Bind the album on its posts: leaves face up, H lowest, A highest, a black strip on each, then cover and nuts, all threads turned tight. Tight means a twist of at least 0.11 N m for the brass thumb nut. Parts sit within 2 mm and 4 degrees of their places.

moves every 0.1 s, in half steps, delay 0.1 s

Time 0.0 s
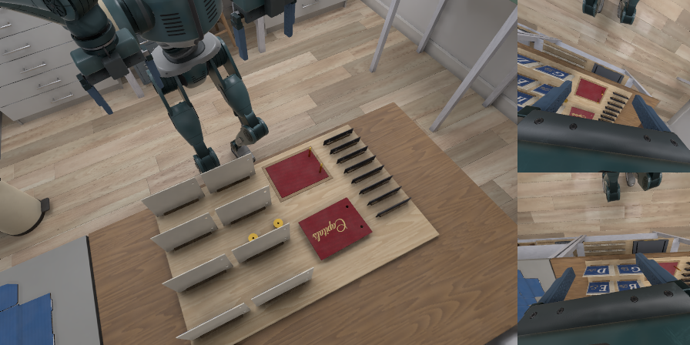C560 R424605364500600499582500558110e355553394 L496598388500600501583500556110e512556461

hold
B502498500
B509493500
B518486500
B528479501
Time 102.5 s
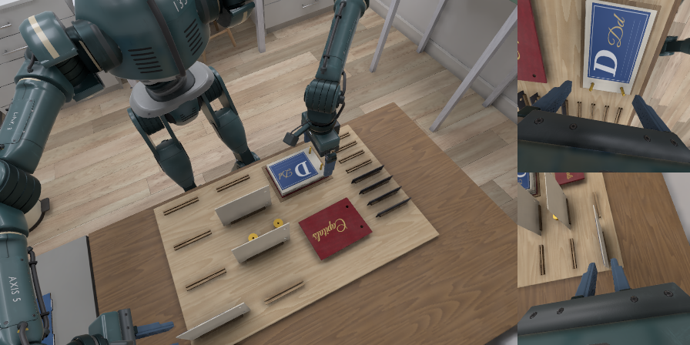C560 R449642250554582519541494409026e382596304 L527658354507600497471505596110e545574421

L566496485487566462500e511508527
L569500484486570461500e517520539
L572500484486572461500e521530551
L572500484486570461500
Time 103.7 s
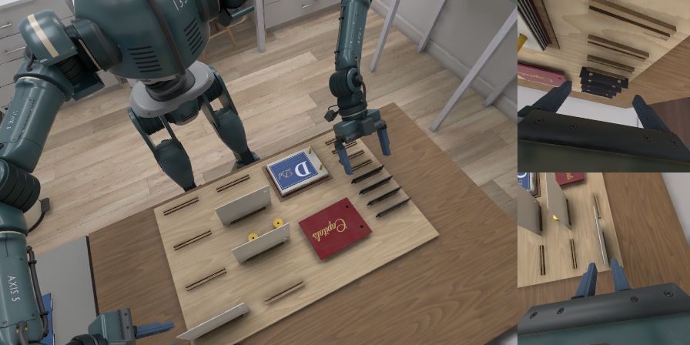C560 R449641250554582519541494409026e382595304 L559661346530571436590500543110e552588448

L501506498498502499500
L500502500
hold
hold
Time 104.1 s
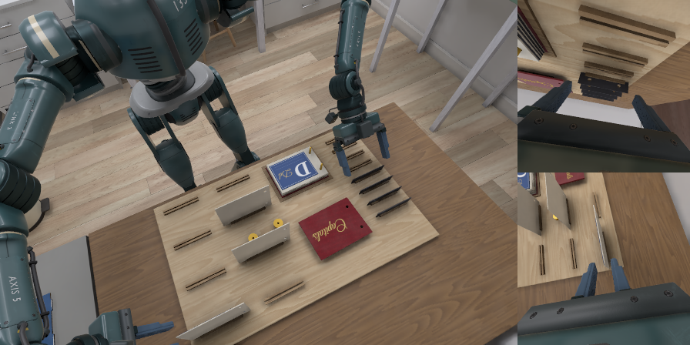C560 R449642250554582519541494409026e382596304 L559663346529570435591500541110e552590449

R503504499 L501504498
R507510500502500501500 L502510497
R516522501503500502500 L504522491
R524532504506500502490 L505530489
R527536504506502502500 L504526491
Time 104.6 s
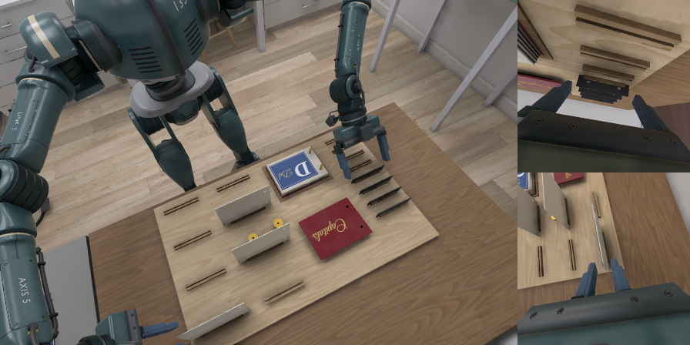C560 R452646250554582521541496409024e387597305 L560667345529571435591500541110e552592446

R523532501505502503500 L502514494
R513520502503500502500 L501506496
R506508502
hold
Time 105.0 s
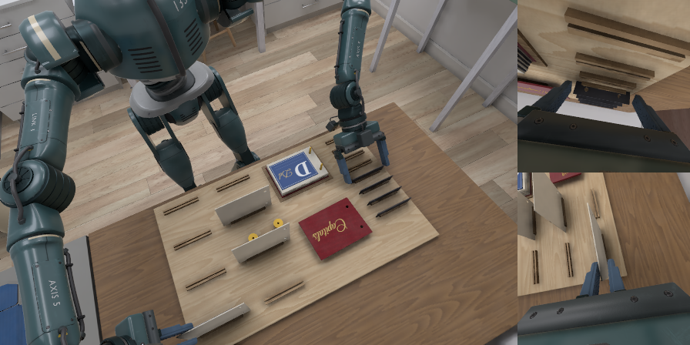C560 R455650250553582523541499409016e395599306 L560669344529570435591500541110e552593445

hold
R500500500500500500484 L500500500500500500484
hold
hold
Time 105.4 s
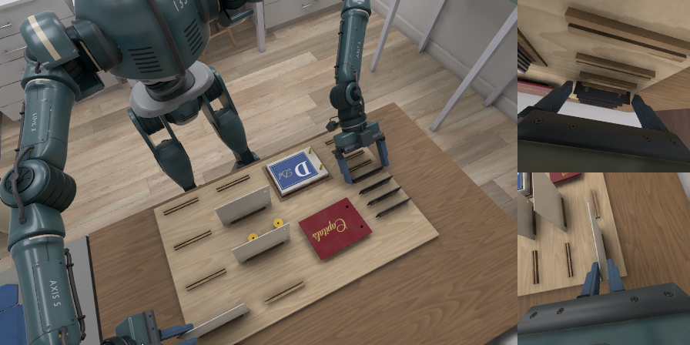C560 R455650250553582523541499409010e395599306 L560669344529570435591500541102e552593445

hold
hold
L500500500500500500494
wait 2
R501488498 L500492500
R501470498 L500480500
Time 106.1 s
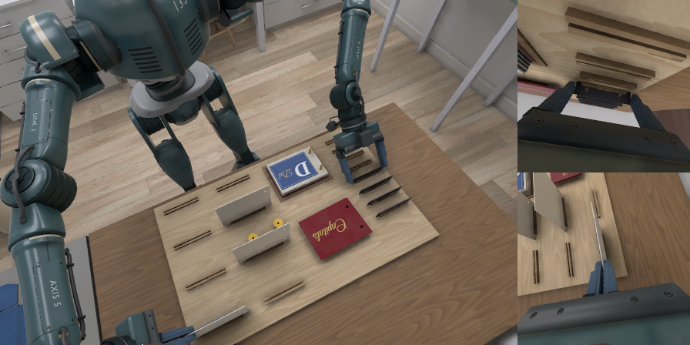C560 R455650251552582523541500409003e396599306 L560669344529570435591500541100e552593445

R501436498 L499460502
R499410497500502500500 L499444502502500501500
R500396500 L499444502504496505500
R502402504 L496458502504490512500e497464501
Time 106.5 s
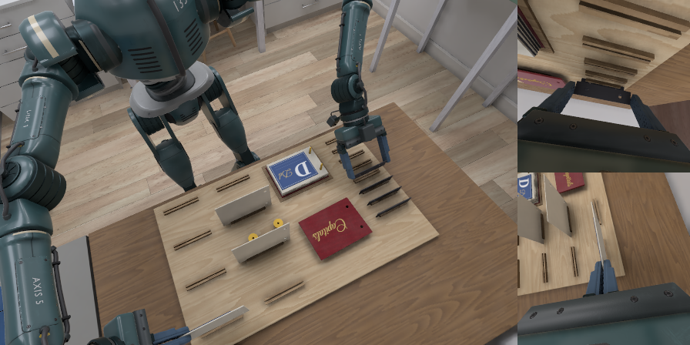C560 R455639250553582523540499408003e394594305 L560662344529571436591500541100e552589447

R507430512 L488478504509480526500e496466488
R512462525504500501500 L480492508514472536500
R524488553518502505500 L470500511519466547500
R538498582533506508500 L467500513520462552500
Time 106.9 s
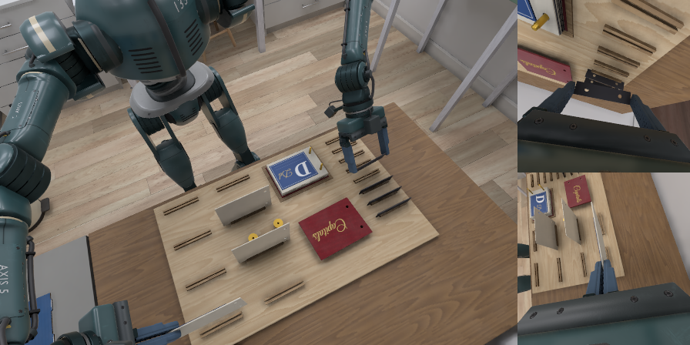C560 R456624253552582523540501408003e392587305 L558656345525579444584511553100e551583445

R550504604553508515500 L464502517520460555500
R551504610568512518500 L463502516519460554500
R555504615577512519500e556524510 L463502516519460554500e500502493
R553504614579512520500 L464502517521460554500e500508486
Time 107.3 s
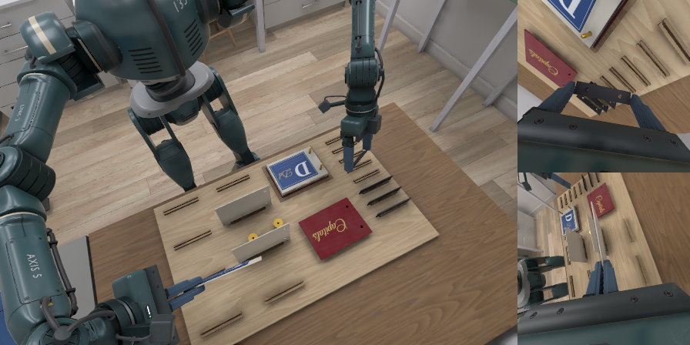C560 R465623272547574548533535413003e395590306 L550656348506592460558529576100e551581442

R553504614579512523500 L464500517521460554500e501512488
R553504614579514523500 L463502516520460555500e501516491
R553504614579514520500 L464500514519460554500e501516498
R554502612577514519500 L463500516519460554500e502516501
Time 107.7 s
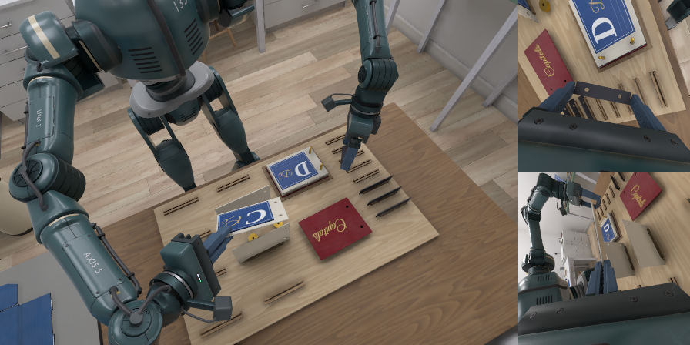C560 R478624299543540581515585450003e400602307 L542656352475593473515531594100e551584439

R554504612571512520500 L464500517520460552500
R554504612561510517500 L466502518520460552500
R552504611539508510500 L467504516518462551500
R548502603521506505500 L469506513516466547500
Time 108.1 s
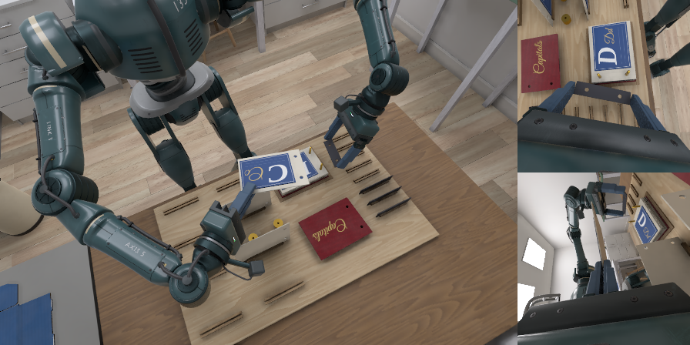C560 R489625322547504588501600494003e398615310 L535656355449582475478516596100e551589441

R538502582 L477508509512474535500
R528504555 L485510507509484523500
R515502527498500499500 L492506504505492511500
R505502511
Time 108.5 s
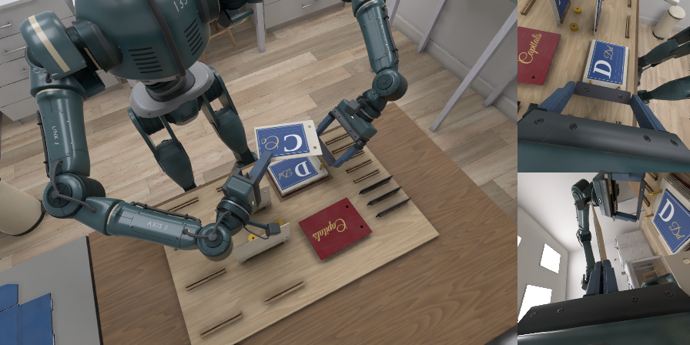C560 R496625337548500588500600500003e398618311 L530658357437572472461501592100e552592443

L498500499
hold
hold
hold
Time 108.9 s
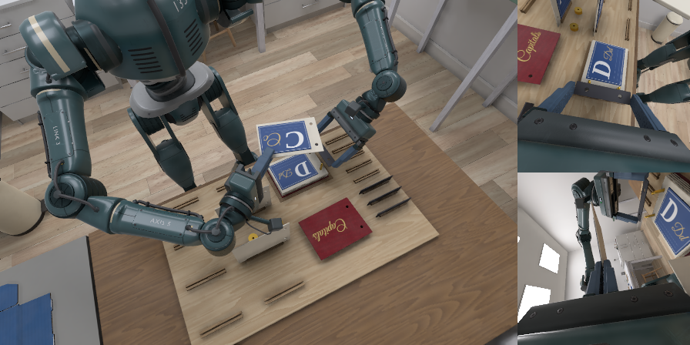C560 R496625338548500588500600500003e398618311 L530658357436571471459500591100e552593443

L492502497
L485502494
L480502491
L480500491497498501500
L487500494
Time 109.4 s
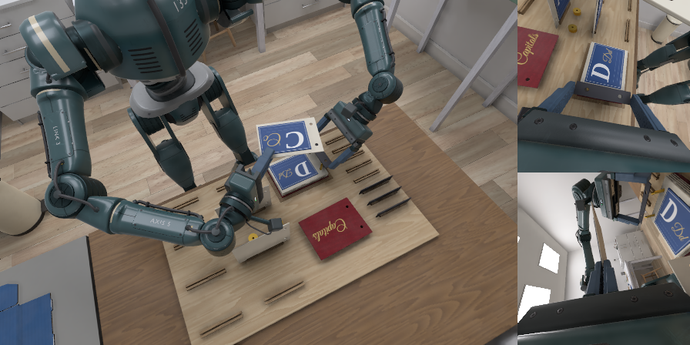C560 R496625338548500588500600500003e398618311 L527658356436571471459500591100e552593442

L495502497
L498508499
L500514500
L502522501
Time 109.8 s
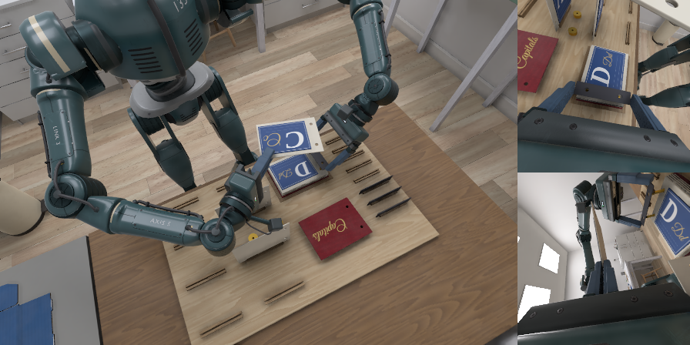C560 R496625338548500588500600500003e398618311 L525659355436571470459501591100e552594442

L501528498
L500524500
L500514500
L500504500
